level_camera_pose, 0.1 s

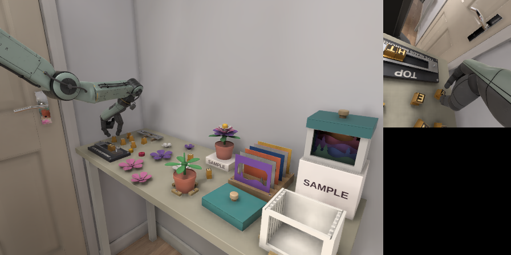R -404 370 1090, -5 98 20, -97 0 -24, 11, tips 19 35 148, 21 78 150, 8 52 90, -13 49 80. Base. Camera 419, 0 30 95, 100 1 0
R399593523495598520403500476011t500500500i500500500m500500500r500500500 B500500500

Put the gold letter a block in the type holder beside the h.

R399596522495598520403500476006t500504501i500494500r500500499
